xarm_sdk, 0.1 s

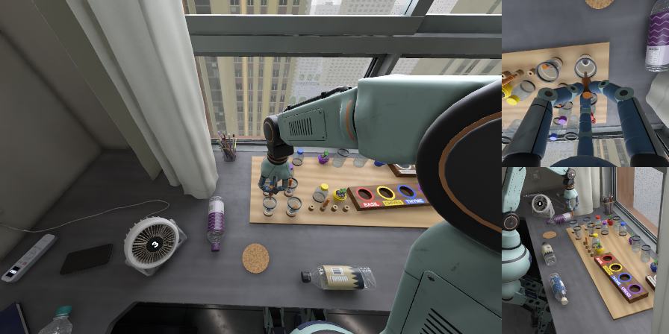R 400 142 198, 0 0 -100, 59 81 0, 9, tips 0 -11 146, 13 7 146, -10 6 146. Base. Camera 55 212 691, 67 1 -74, 2 -100 0
arm.set_servo_cartesian([400.3, 142.1, 197.6, 180.0, 0.1, 143.8])
arm.set_gripper_position(53)
arm.move_thumb(0.0, -11.1, 146.2)
arm.move_index(13.0, 7.0, 146.3)
arm.move_middle(-9.9, 5.9, 146.4)
base.move(0.0, 0.0, 0.0)

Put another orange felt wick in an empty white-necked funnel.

arm.set_servo_cartesian([401.3, 140.9, 175.9, 180.0, 0.0, 143.9])
arm.set_gripper_position(0)
arm.move_thumb(0.0, -8.0, 145.0)
arm.move_index(8.4, 4.3, 144.2)
arm.move_middle(-4.7, 3.6, 143.5)
